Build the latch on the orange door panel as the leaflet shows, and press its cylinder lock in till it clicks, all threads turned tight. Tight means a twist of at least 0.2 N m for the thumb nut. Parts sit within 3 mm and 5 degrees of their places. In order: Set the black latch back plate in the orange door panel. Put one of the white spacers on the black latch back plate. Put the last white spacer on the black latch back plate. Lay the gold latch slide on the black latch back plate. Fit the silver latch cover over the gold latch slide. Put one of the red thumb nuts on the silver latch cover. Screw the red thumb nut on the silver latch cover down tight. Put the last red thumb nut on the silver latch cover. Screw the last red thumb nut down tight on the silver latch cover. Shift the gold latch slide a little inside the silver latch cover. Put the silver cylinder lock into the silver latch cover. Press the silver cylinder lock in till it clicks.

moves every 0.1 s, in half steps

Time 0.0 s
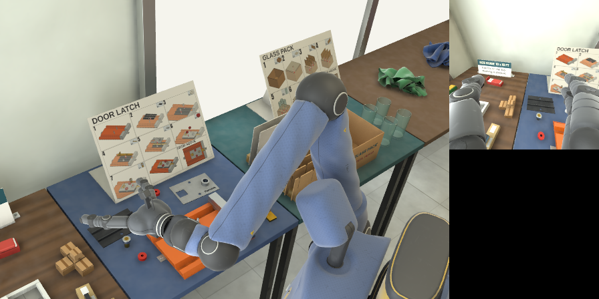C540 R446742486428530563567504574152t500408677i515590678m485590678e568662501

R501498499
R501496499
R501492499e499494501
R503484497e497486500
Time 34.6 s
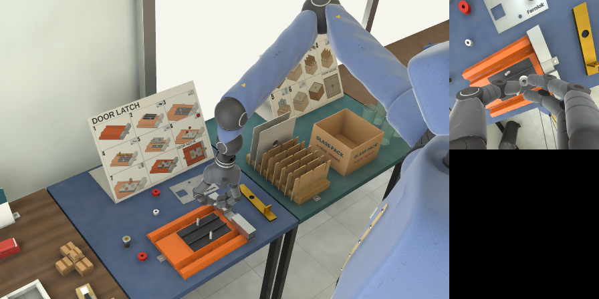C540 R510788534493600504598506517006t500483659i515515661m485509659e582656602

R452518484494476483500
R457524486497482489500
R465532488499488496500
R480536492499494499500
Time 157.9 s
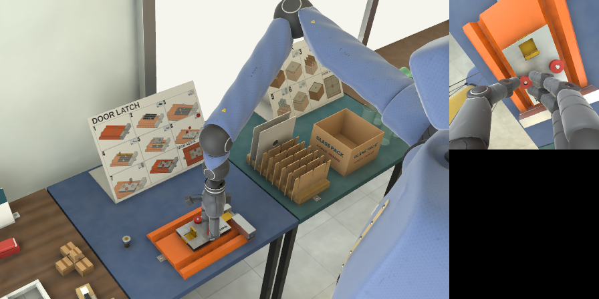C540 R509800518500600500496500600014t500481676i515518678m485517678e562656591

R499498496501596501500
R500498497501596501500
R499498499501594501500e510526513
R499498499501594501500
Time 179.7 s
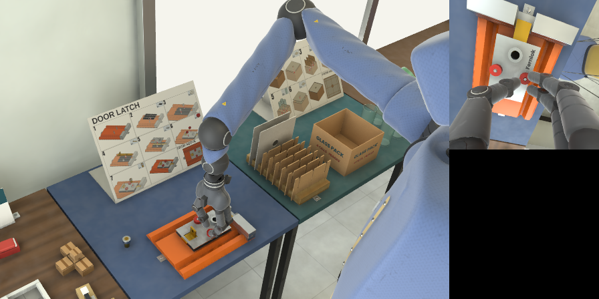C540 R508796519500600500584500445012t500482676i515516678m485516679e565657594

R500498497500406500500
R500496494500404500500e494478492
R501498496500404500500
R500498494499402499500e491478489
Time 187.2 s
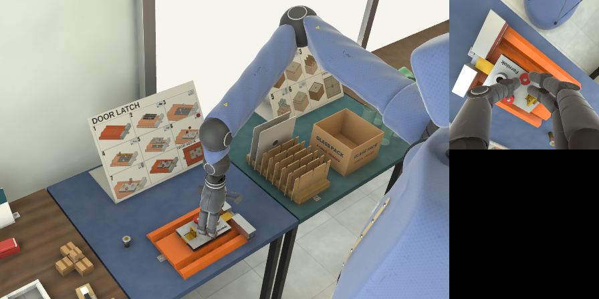C540 R509797519500600500476500403012t500482676i515517678m485517678e568665596

R499496499499406499500e497478497
R497494497500408500500
R496498496500406500500
R499500496500404500500e494484494
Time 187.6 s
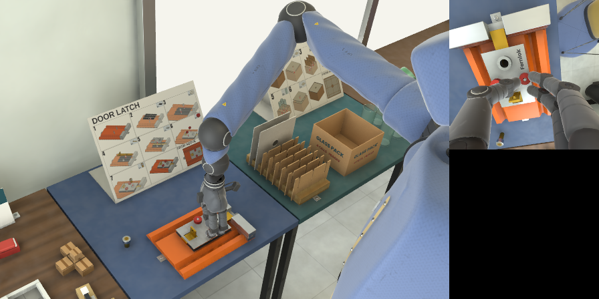C540 R509797519500600500546500411012t500482676i515517678m485517678e566660595

R500496497500406500500
R500496497500406500500
R500498497500406500500e494482492
R499498496500406500500
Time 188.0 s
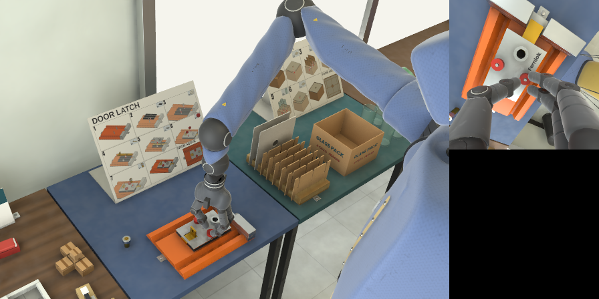C540 R508796519500600500594500465012t500482676i515517678m485517678e564655593

R500498494499406499500e491480489
R500496494499406499500
R501496496500406500500
R501498496500406500500e491480489
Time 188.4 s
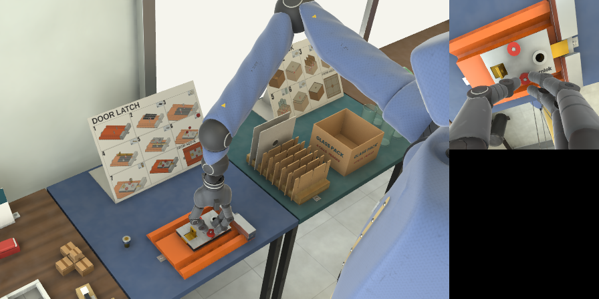C540 R508797518500600500594500535012t500482676i515517678m485517678e562651590

R501498496500406500500
R501496496500406500500
R501498496499406499500e493478487
R503498497499406499500
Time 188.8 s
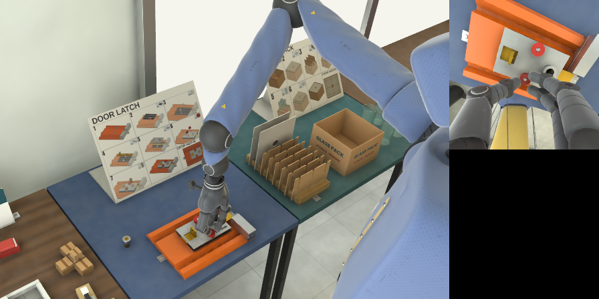C540 R508797518500600500547500588012t500482676i515517678m485517678e560645587

R503496497500404500500
R503496497500406500500e493480490
R503496497500406500500
R503498497500406500500e490476485
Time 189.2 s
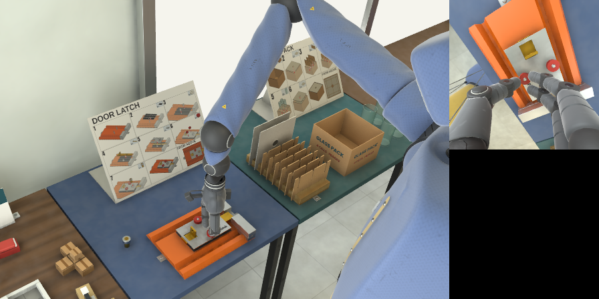C540 R509796518500600500476500597012t500482676i515517678m485517678e558640584

R503498497499412499500
R501496499499438499500e506506506
R501498499500464500500e514532522
R501504499e513540524
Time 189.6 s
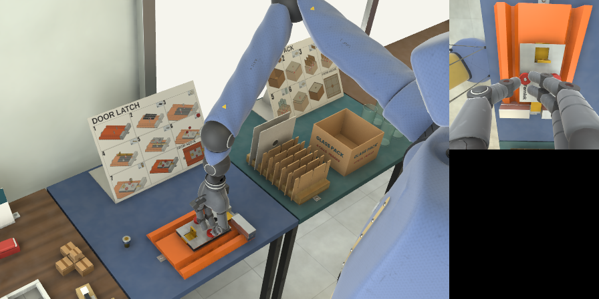C540 R509796518500600500440500580012t500482676i515517678m485517678e558640584

R501508499500496500500e510538518
R501512496e506540514
R501514496e504538513
R500510497e503526508
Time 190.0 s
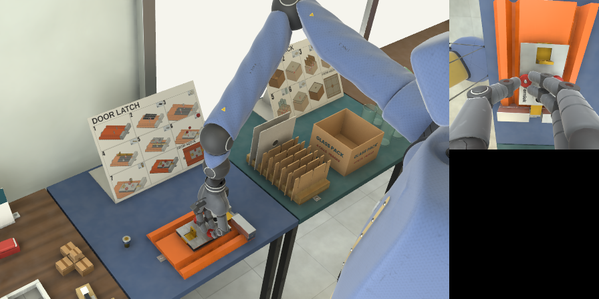C540 R509800518500600500439500579012t500482676i515517678m485517678e559647587

R500504497e501514504
Rt500500501i500500501e500508503
Rt500501500i500499500m500499500
Rt500504499i500498499m500497499
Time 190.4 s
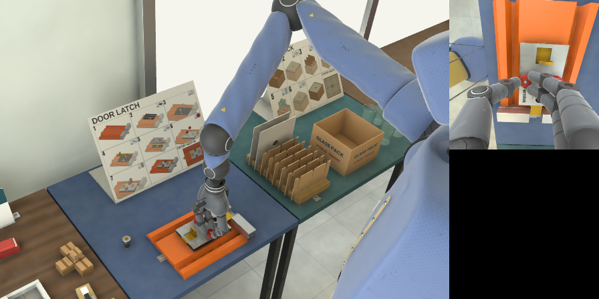C540 R509800518500600500439500579012t500482676i515516678m485517678e559648588

Ri500498499
R501502499500510500500
R500502497500546500500
R499502496501580501500
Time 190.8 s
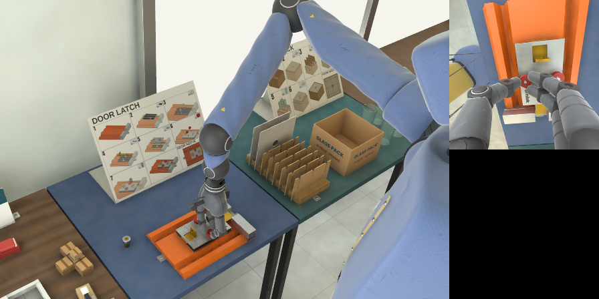C540 R509800518500600500459500591011t500483676i515516677m485516677e560649588

R499502496501596501500
R500502497501600501500e509528511
R500502497500598500500
R499500499500598500500
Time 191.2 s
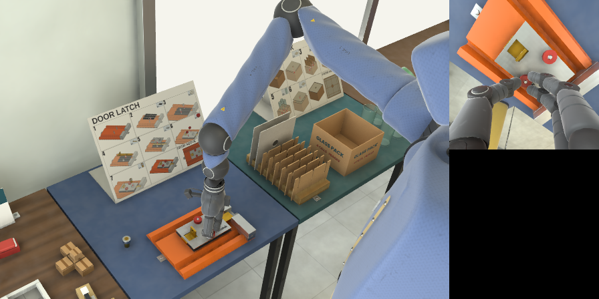C540 R509800518500600499531501595011t500483676i515516677m485516677e562655591

R499500499503598500500e510528510
R501500499503598500500
R503498500501598501500e513522513
R503498500501598501500
